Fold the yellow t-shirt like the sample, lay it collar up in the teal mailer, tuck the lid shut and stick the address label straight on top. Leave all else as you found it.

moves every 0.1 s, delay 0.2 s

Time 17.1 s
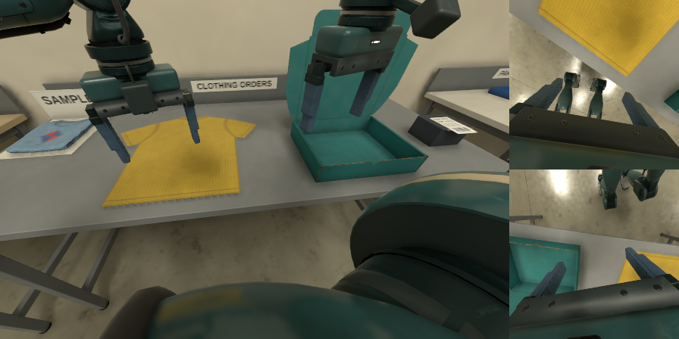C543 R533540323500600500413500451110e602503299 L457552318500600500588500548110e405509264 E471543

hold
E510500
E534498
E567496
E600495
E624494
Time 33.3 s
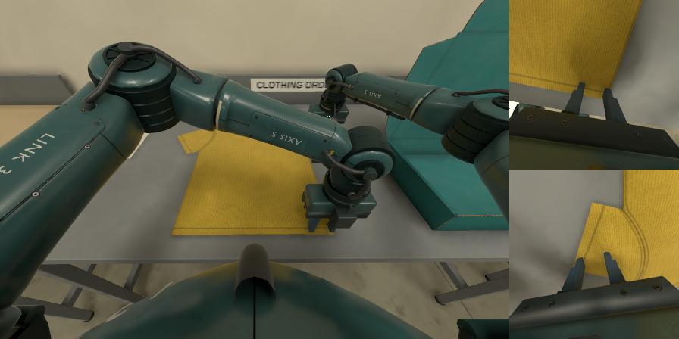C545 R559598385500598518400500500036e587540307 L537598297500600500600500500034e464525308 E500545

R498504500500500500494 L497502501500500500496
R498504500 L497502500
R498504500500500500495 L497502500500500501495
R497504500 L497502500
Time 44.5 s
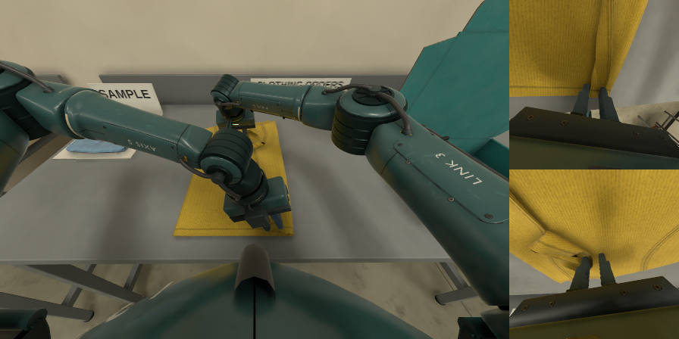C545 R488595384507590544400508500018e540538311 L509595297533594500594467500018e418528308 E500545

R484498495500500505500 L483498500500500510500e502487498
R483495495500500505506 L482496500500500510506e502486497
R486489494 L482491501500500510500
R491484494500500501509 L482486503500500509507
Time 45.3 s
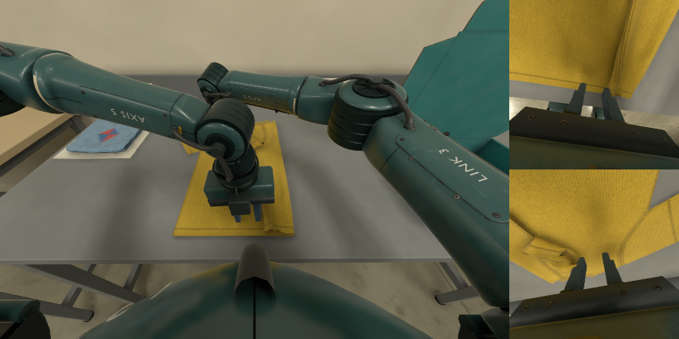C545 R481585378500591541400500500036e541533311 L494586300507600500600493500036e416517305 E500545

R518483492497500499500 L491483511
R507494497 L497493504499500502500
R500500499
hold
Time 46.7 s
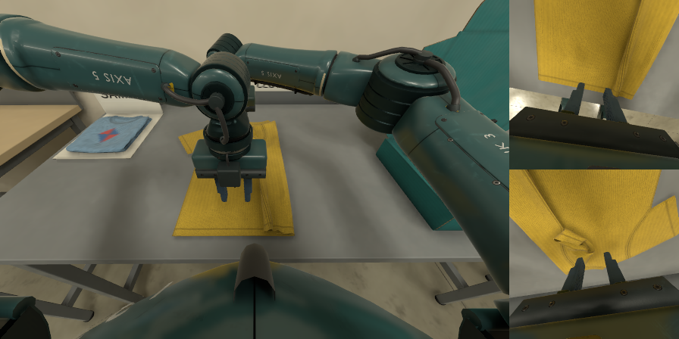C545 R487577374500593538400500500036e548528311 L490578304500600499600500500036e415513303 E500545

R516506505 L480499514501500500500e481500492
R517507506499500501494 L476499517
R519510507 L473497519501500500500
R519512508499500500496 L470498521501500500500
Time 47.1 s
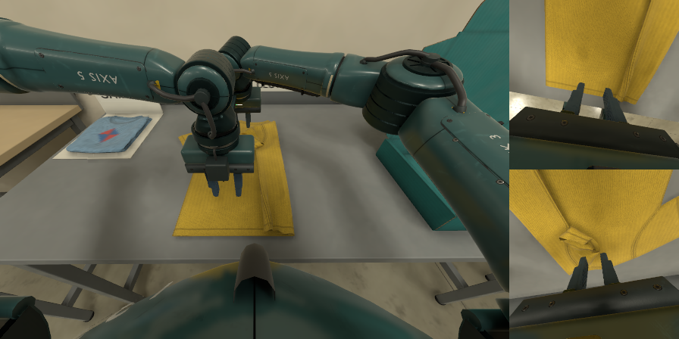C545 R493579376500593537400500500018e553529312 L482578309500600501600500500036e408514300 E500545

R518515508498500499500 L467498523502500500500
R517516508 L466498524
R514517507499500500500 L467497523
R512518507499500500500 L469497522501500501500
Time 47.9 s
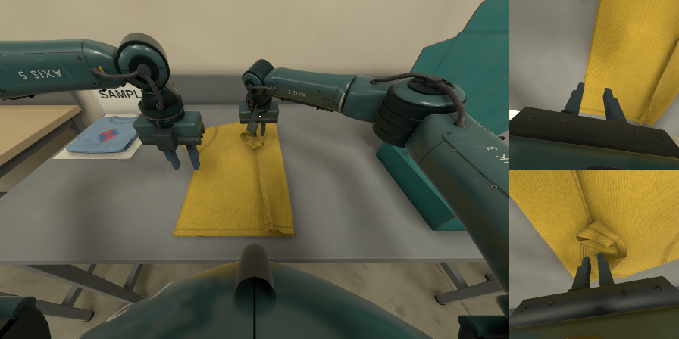C545 R505592382500594533400500500014e558536313 L457576327500600504600500499036e390519289 E500545

R502507502 L491499506
hold
R500500500 L500500501
L500500500
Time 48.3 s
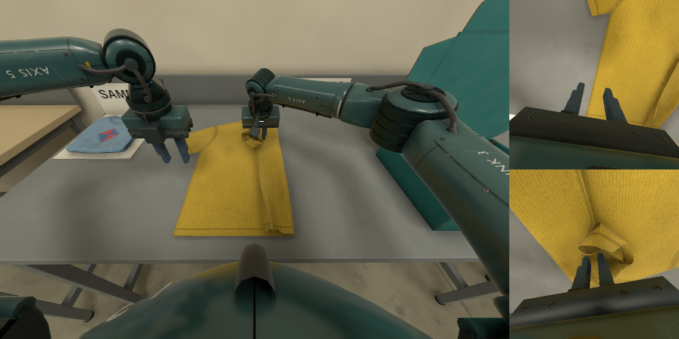C545 R506596383500594533400500500014e559538313 L452576330500600505600500500036e388520288 E500545

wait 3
L500499499
hold
L501499500
hold
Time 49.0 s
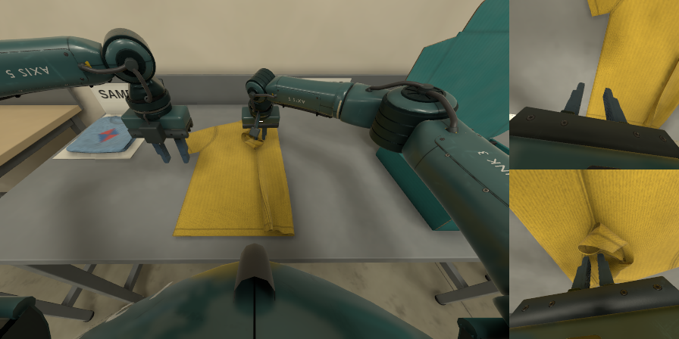C545 R506596383500594533400500500014e559538313 L452576330500600505600500500036e388520288 E500545

hold
hold
R498500498
R495500496
R493500495
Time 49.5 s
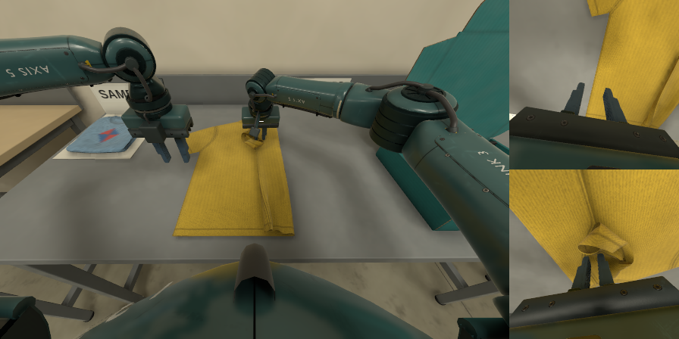C545 R505596383500594533400500500014e559538313 L453575330500600505600500500036e388520288 E500545

R491500494
R490500493
R489500493
R488500492
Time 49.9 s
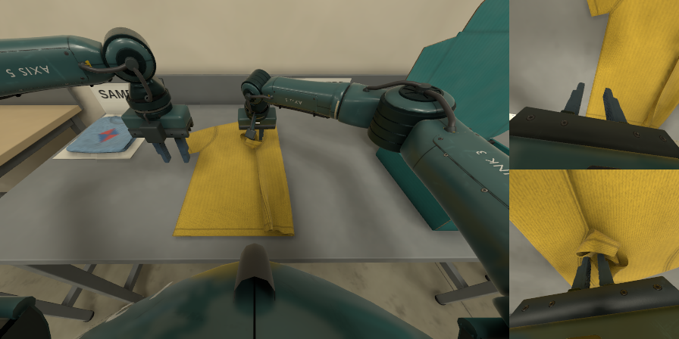C545 R502596380500594533400500500014e557538313 L453576330500600505600500500036e388520288 E500545

R487500491
R486500491
R485500491
R484500491
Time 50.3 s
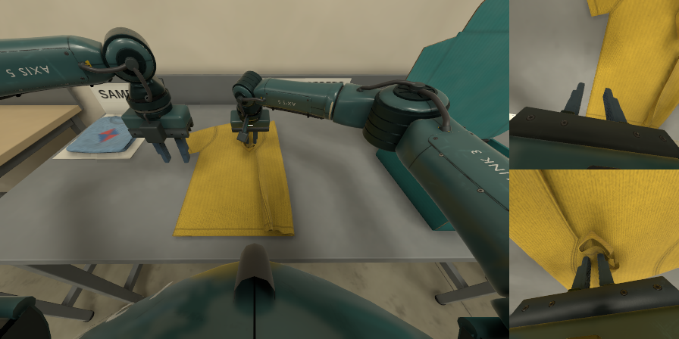C545 R496596377500594533400500500014e554537313 L453576330500600505600500500036e388520288 E500545

R484500490
R484500491
R485499491
R485499492
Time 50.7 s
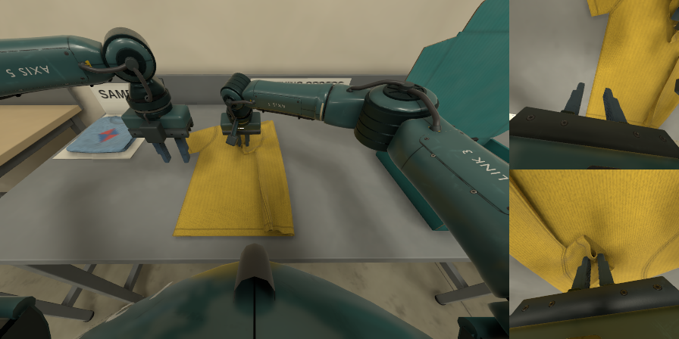C545 R490596373500594533400500500014e550537313 L453576330500600505600500500036e388520288 E500545

R486498492
R488497493
R490496494499500500500
R491494495
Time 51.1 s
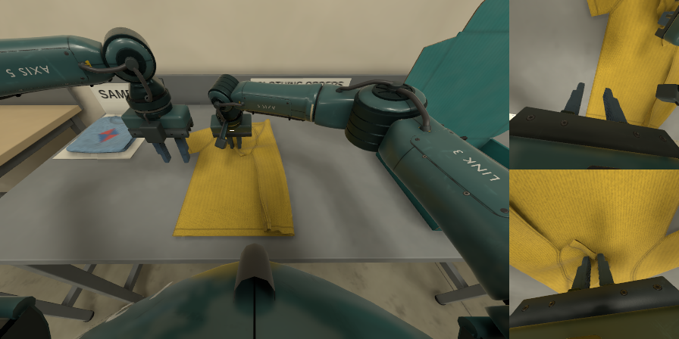C545 R484595370500594533400500500014e546537312 L453576330500600505600500500036e388520288 E500545

R492493495499500500500
R494493496
R496494497499500500500
hold
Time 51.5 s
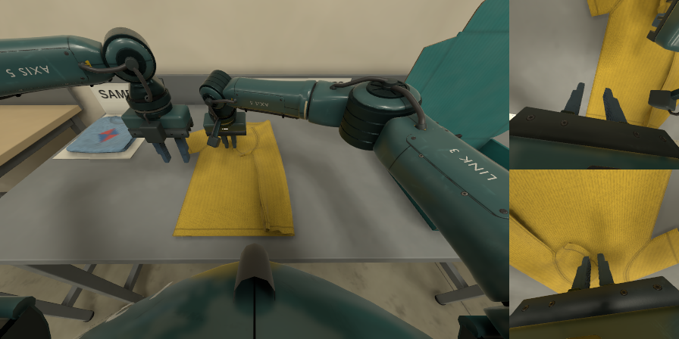C545 R481592368500595532400500500014e544535312 L453576330500600505600500500036e388520288 E500545

R499499499
hold
R500500500
R501499501
R505497505501500500500
R509495510502500500500
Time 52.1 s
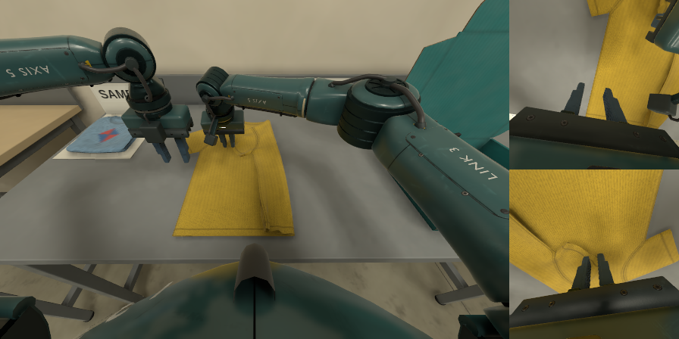C545 R480591367500595531400500500014e543535312 L453576330500600505600500500036e388520288 E500545

R513494515503500500500
R516493519503500500500
R519493523503500500500
R520494525504500500500
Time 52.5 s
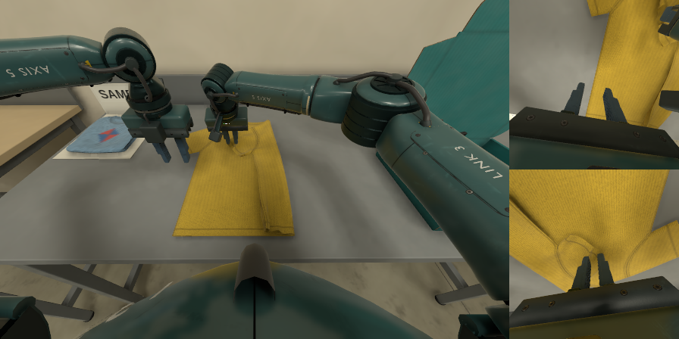C545 R484589372500594534400500500014e546534312 L453576330500600505600500500036e388520288 E500545

R520496527505500500500
R521498529505500500500
R521501531504500501500
R520503533504500500500
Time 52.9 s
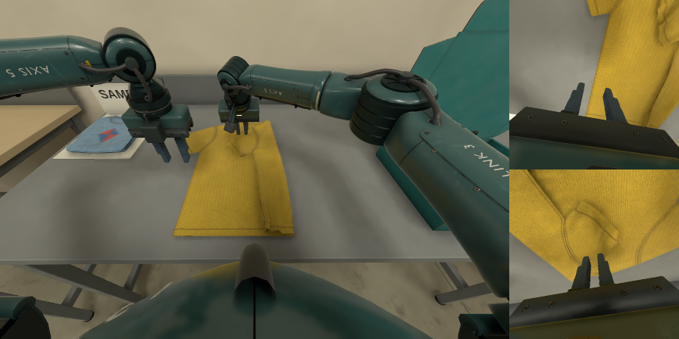C545 R493587382500592539400500500014e549534312 L453576330500600505600500500036e388520288 E500545

R518506531504500500500
R515508528504500500500
R512511522504500500500
R508513516
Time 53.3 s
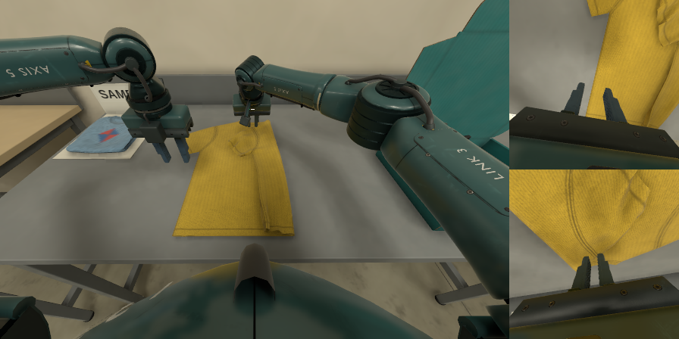C545 R501589395500590544400500500014e546538312 L453576330500600505600500500036e388520288 E500545

R505515510
R503515506
R501510503
hold
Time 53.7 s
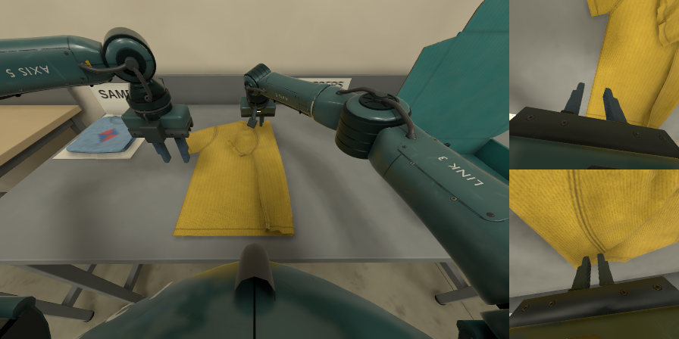C545 R505595401500588547400500500014e543542312 L453576330500600505600500500036e388520288 E500545

hold
hold
hold
R503500500
R505500500
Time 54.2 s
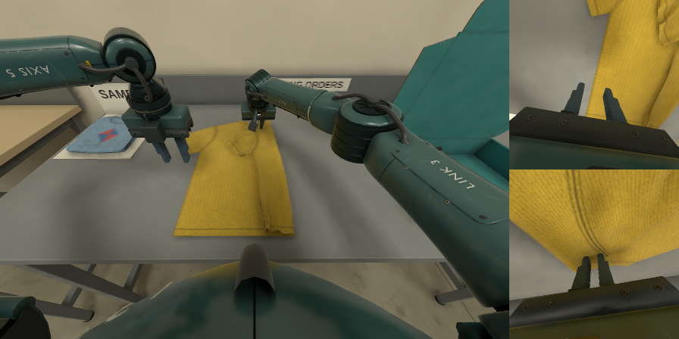C545 R505596402500588547400500500014e542543312 L453576330500600505600500500036e388520288 E500545

R508501501
R508501501
R509500502
R509500502
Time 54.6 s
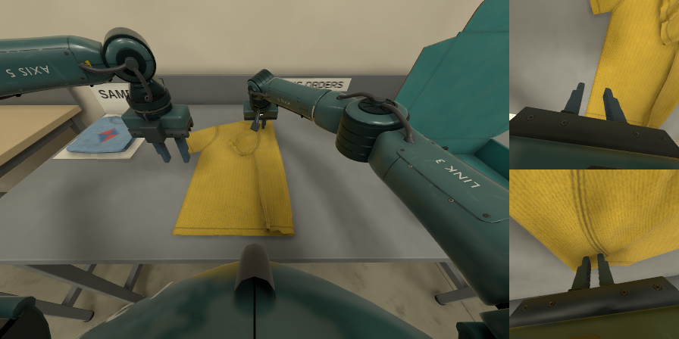C545 R508596402500588547400500500014e546542312 L453576330500600505600500500036e388520288 E500545

R508500501
R507500500
hold
hold
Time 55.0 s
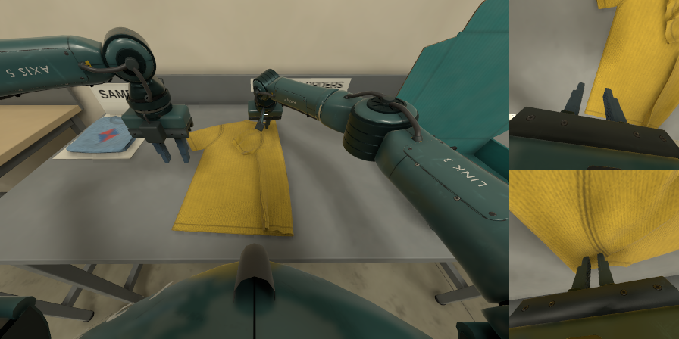C545 R511596402500588547400500500014e549542313 L453576330500600505600500500036e388520288 E500545

hold
L497500508501500500500
L495500518
R500501501 L494501526502500500500
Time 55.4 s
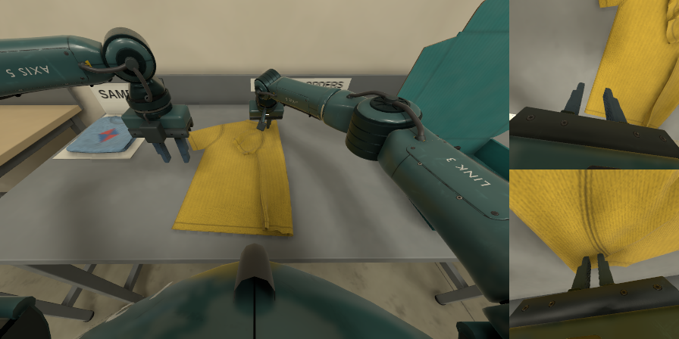C545 R511596402500588547400500500014e549542313 L452575331500600505600500500036e388520288 E500545

L493501530
L492502534502500500500
L491503537503500500500e510501509
L491504540503500500500e512502511
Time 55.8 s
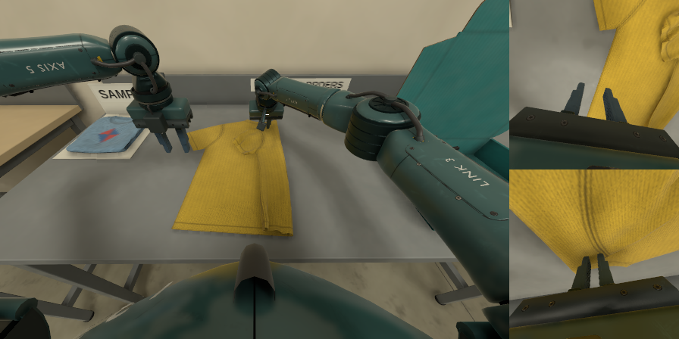C545 R511596403500588547400500500014e549542313 L449576344500600507600500500036e391522291 E500545

L492505542503500500500e515502513
L493507542503500500500
L493508541504500500500
L494509539504500500500
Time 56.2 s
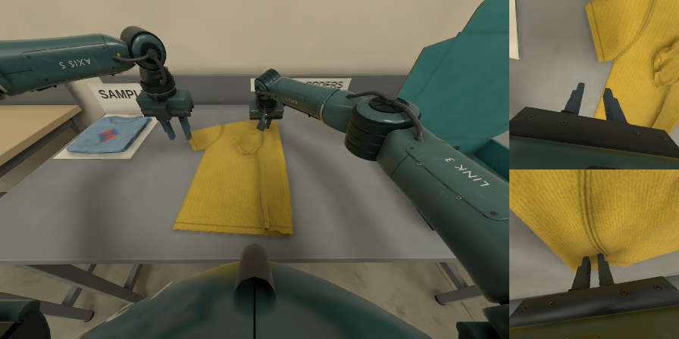C545 R511596403500588547400500500014e549542313 L446578361500599511600500500036e397523297 E500545

L496510538504500500500
L497513535503500500500
L498516532503500500500
L498519528504500500500
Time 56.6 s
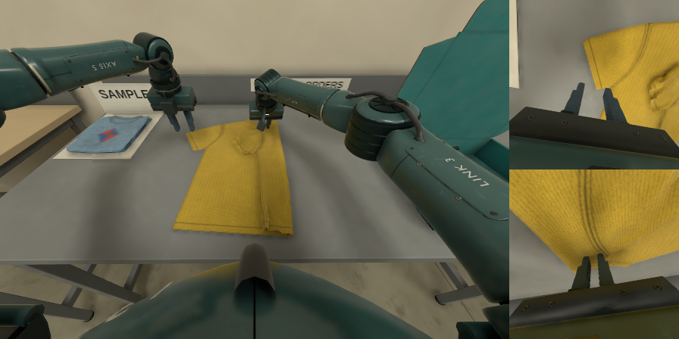C545 R511596403500588547400500500014e549542313 L444583376500599515600500500036e405527303 E500545

L499521523504500500500
L500519518
L500515514502500500500
L500509509
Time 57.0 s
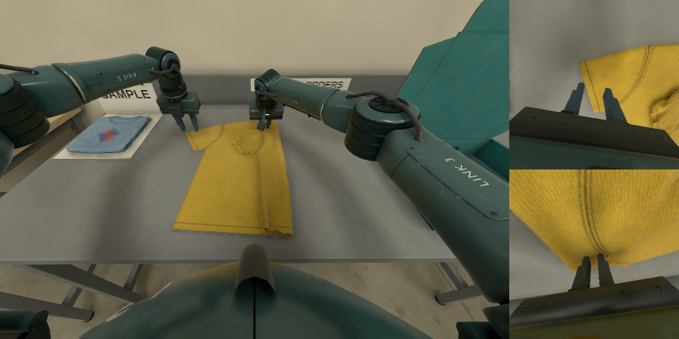C545 R511596403500588547400500500014e549542313 L443591386500598519600500499036e412532307 E500545

hold
hold
hold
hold
L500503501
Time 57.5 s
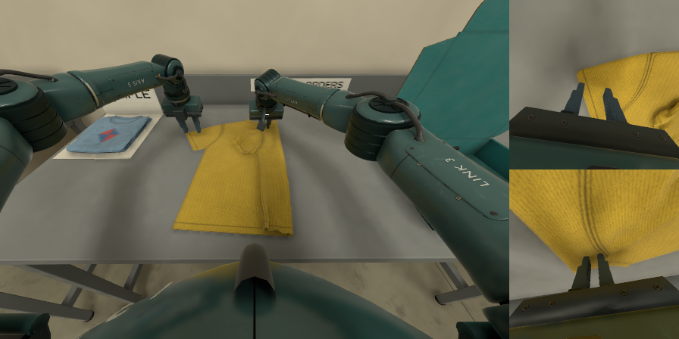C545 R511596403500588547400500500014e549542313 L443593388500598520600500499036e414534308 E500545

L500506502
L500509502
L501510503
L501510503
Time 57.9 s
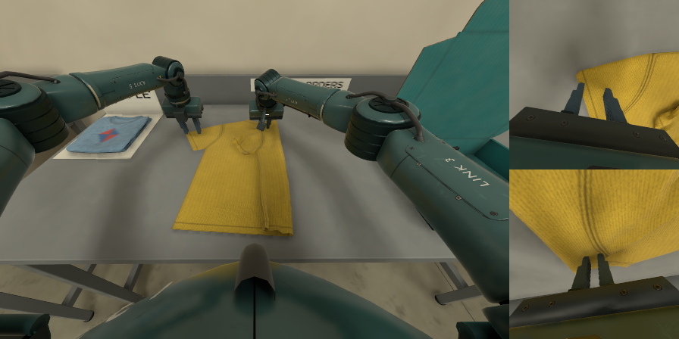C545 R511596403500588547400500500014e549542313 L443595389500598520600500500036e414535308 E500545

L501508502
L500504501
hold
hold
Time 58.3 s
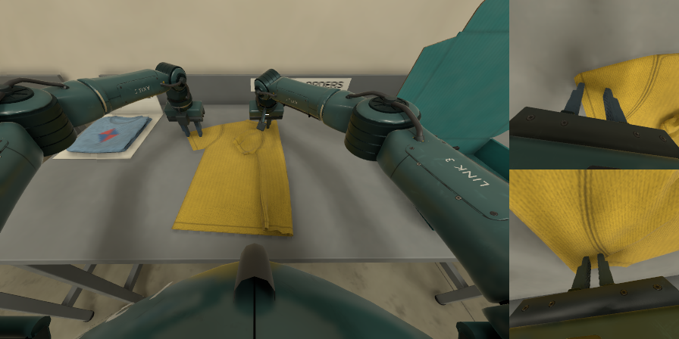C545 R511596403500588547400500500014e549542313 L443598390500598520600500499036e416537309 E500545

L499501500
L497501499
R501500500 L494501498
R502500500 L493501497
L492501496
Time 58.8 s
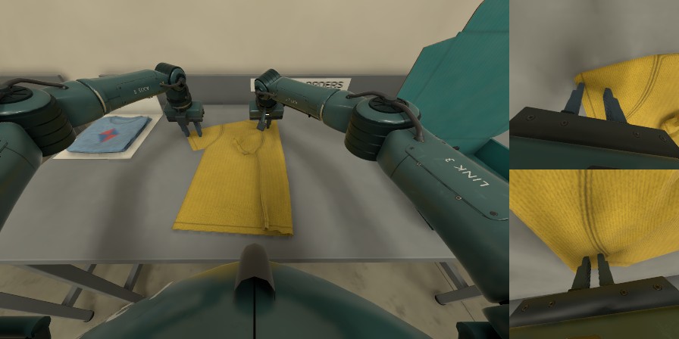C545 R511596403500588547400500500014e549542313 L442598389500598520600500499035e415537308 E500545

R502501500 L492501496
L492501497
R502500500 L493501497
L494501497
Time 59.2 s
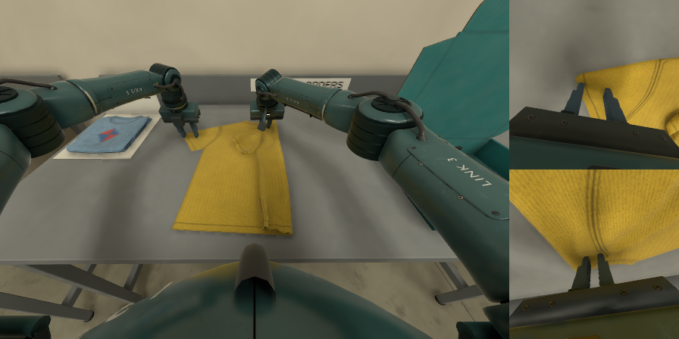C545 R512596402500588547400500500014e550542313 L439598388500598521600500499035e411536307 E500545

L495501498
hold
hold
hold
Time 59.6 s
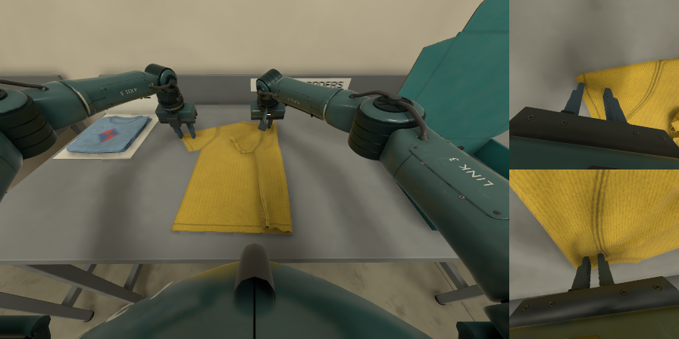C545 R512596402500588547400500500014e550542313 L437598387500598520600500499035e409536306 E500545

R502501500
R504501500
R506500500
R507500500
R508500500
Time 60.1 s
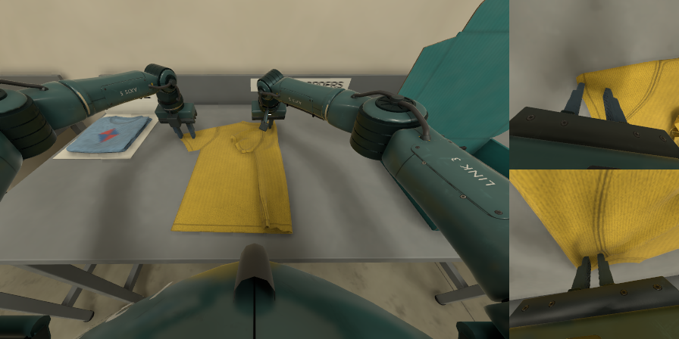C545 R514596402500588547400500500014e552542313 L437598387500598520600500499035e409536306 E500545

R508501500
R507501500
R507500500
R507500500
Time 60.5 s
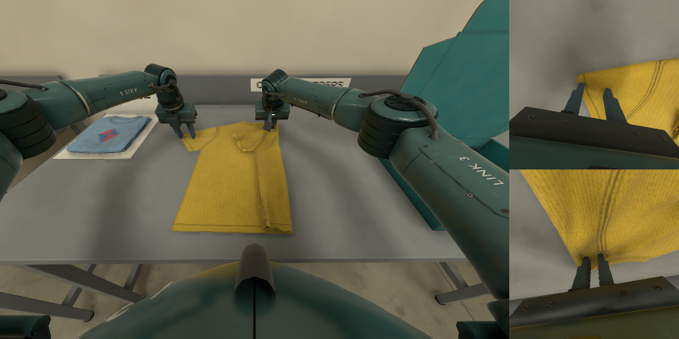C545 R517596402500588547400500500014e555542313 L437598387500598520600500499035e409536306 E500545

R505500500
hold
R501500500
hold
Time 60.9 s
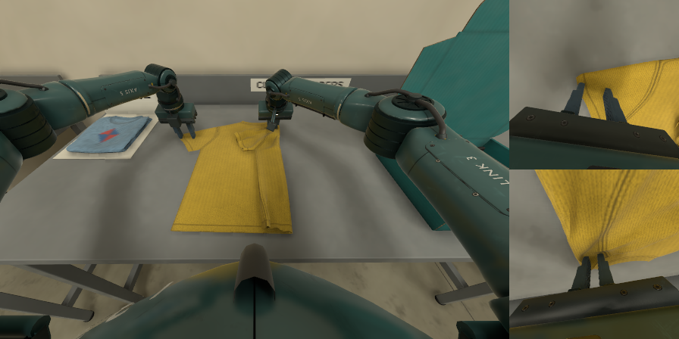C545 R519596402500588547400500500014e557541313 L437598387500598520600500499035e409536306 E500545

hold
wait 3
R500493498
R500485496499500500503
R500481494498500500500
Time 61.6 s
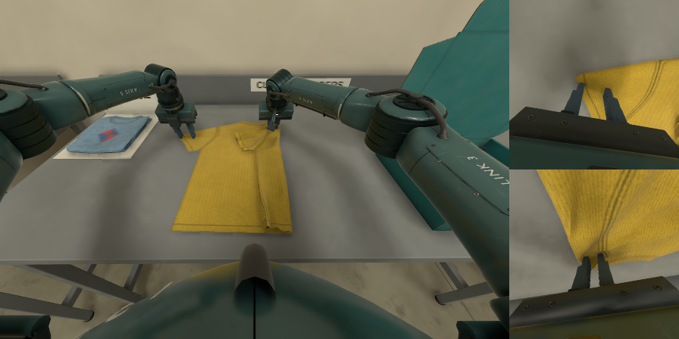C545 R519596402500588547400500500014e558541313 L437598387500598520600500499035e409536306 E500545

R499483492
R498484489497500500500
R497485486496500500504
R492486481495500500500
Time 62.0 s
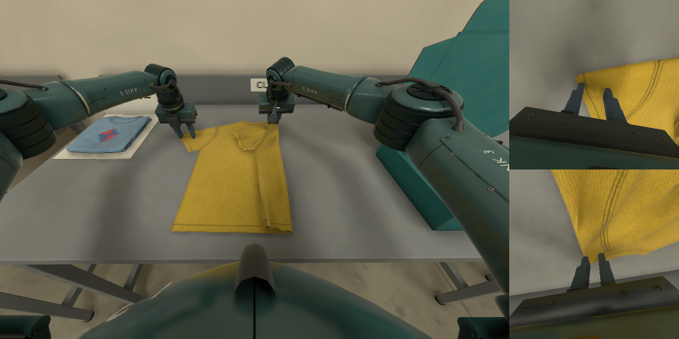C545 R518588398500590544400500500017e561536313 L437598387500598520600500499035e409536306 E500545

R488486476495500500500
R483486470495500500500
R480486466495500500505
R476488461494500499500
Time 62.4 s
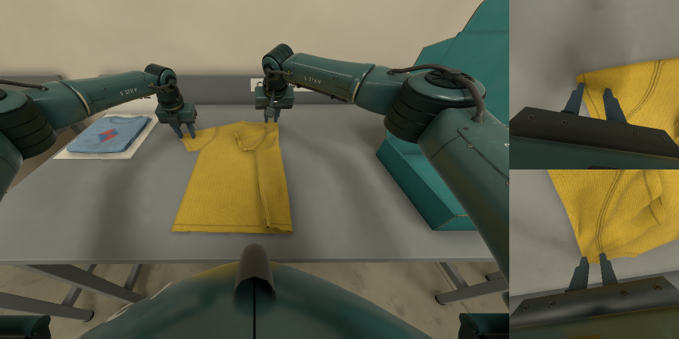C545 R514582389499592538400500500021e563532312 L437598387500598520600500499035e409536306 E500545

R473489459493500499503
R470492456493500500500
R471494456494501500500
R473497456494500500500
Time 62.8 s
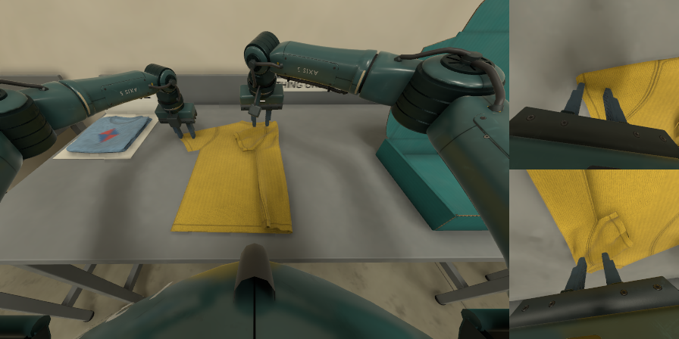C545 R502577372500595530400500499029e562527312 L437598387500598520600500499035e409536306 E500545

R473499457493500500503
R473501456494500500500
R473503455494500500500
R474503455494500500500
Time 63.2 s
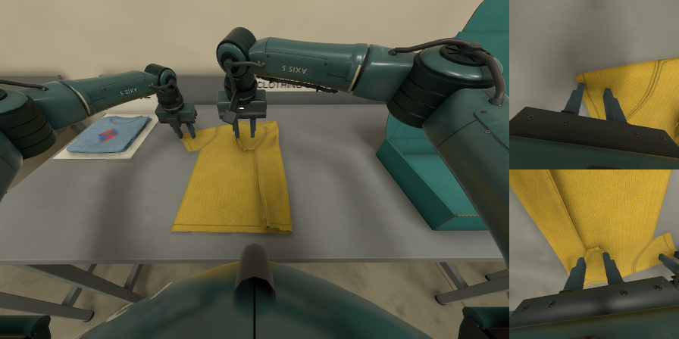C545 R490576353500598522400500500032e558525311 L437598387500598520600500499035e409536306 E500545

R474504455494500500500e483496499
R474505455495500500500
R474505457495500500503
R476506459495500500500
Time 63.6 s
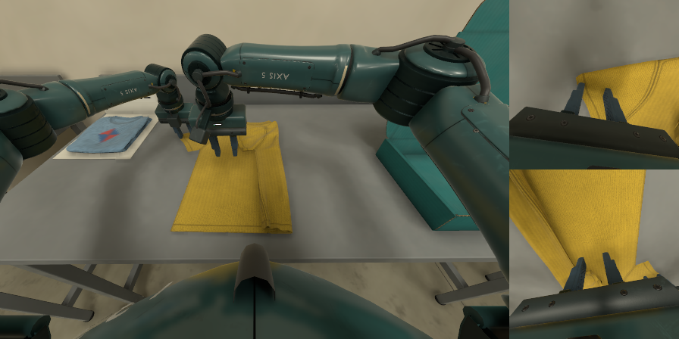C545 R479577335500599514400500500032e551524311 L437598387500598520600500499035e409536306 E500545

R477506461495500500500
R479507464495500500500
R481507467495500500500
R484508471495500500500
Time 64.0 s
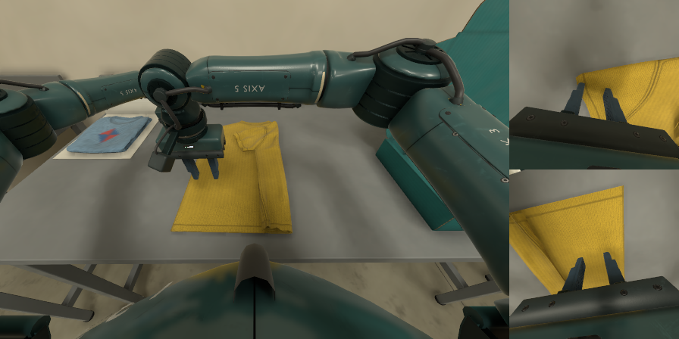C545 R469579318500600507400500500035e543525310 L437598387500598520600500499035e409536306 E500545

R486508474496500501500
R488511478
R490515481498500500500
R492519484
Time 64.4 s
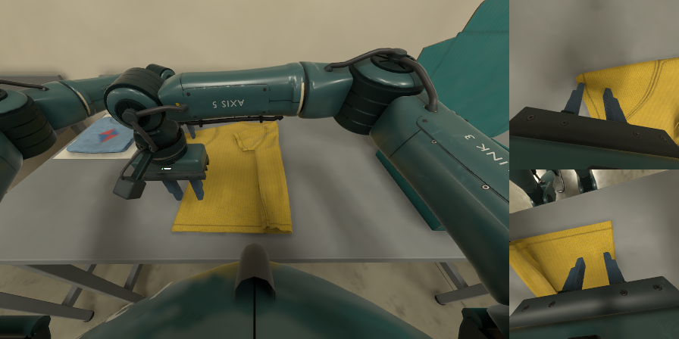C545 R463583307500600502400500500035e537528309 L437598387500598520600500499035e409536306 E500545

R493520487499500500500
R495520489
R496517491
R497510495
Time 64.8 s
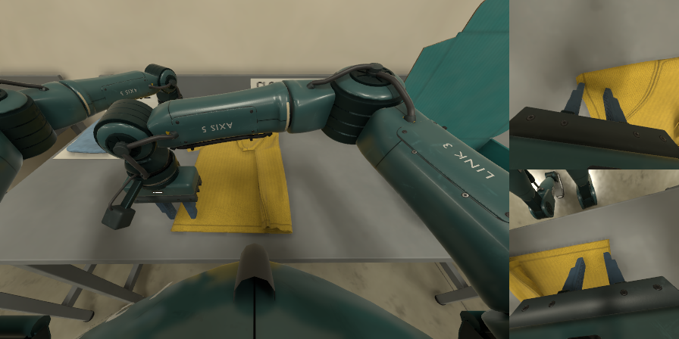C545 R460591301500600501400500500035e533532309 L437598387500598520600500499035e409536306 E500545

hold
R500501500
hold
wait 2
R500502501
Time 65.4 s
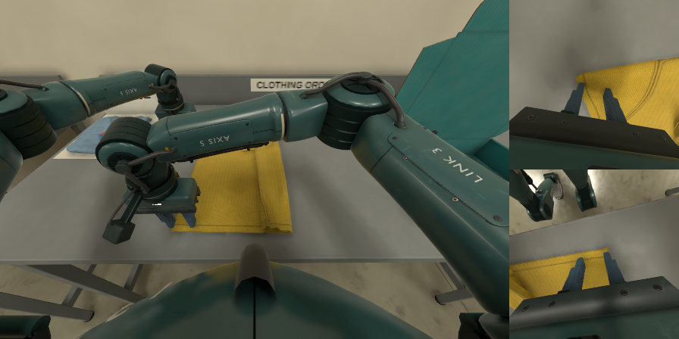C545 R459594300500600501400500500035e532533309 L437598387500598520600500499035e409536306 E500545

R500504502
R499506502
R499506502
R499507502 L500502500
R499507503
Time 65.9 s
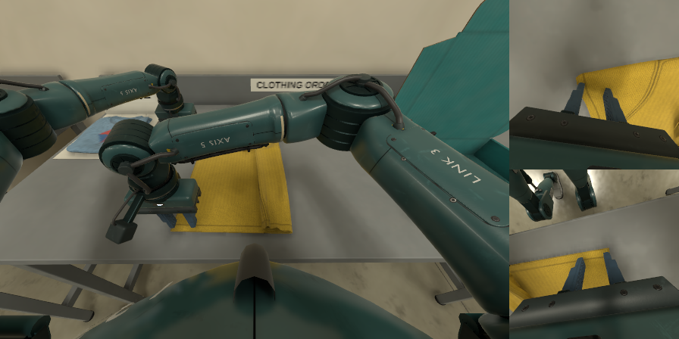C545 R459596300500600501400500500035e532534309 L437598387500598520600500499035e409536306 E500545

R499506502
R499505502
hold
R500505501500500500500
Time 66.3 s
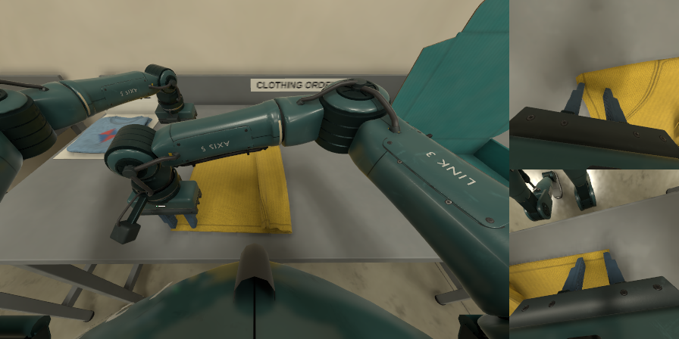C545 R459598301500600500400500500035e532535309 L437598387500598521600500499035e409536306 E500545

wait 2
R501504501 L501502500
R502503501500500500496 L502502500500500500495
R503503501
R504503501500500500494 L503502501500500500495
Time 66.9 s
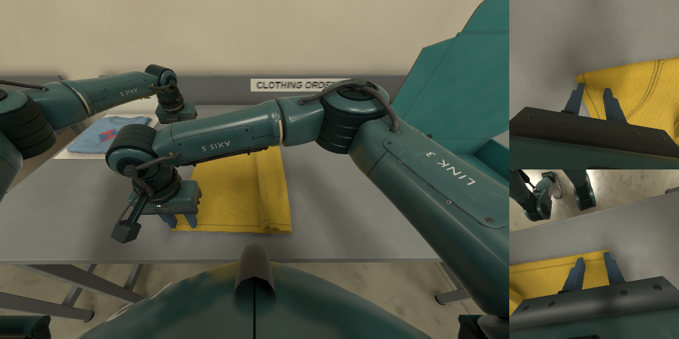C545 R459597301499600500400499500031e532535309 L438598387500598521600500500031e409536306 E500545

R504503501 L503502501
R503503501500500499495 L503502500500500499495
R503503501 L503502500
R503503500500500499494 L503502500500500500494
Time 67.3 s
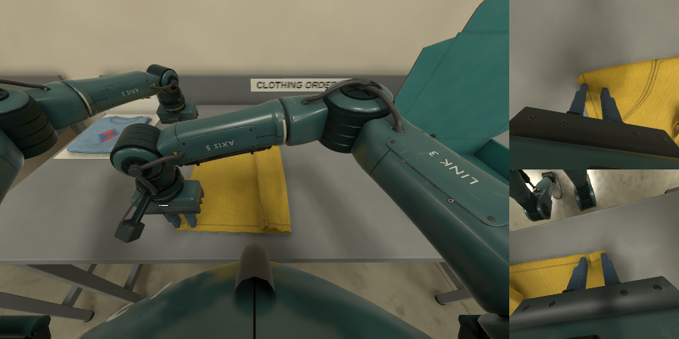C545 R460597301499600500400499500020e533535310 L439598387500598521600500500021e410536306 E500545

R504503500 L503502501
R504503501500500500495 L503502501500500500495
R504503501 L503502500
R504503501500500500497 L504502500500500500497
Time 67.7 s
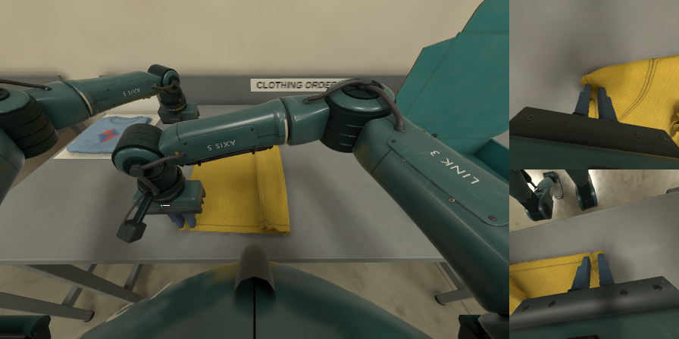C545 R461597301500600500400500500010e534535310 L439598387500598521600500500010e410536307 E500545

R504503500
R503503500 L503502501500500500503
hold
hold
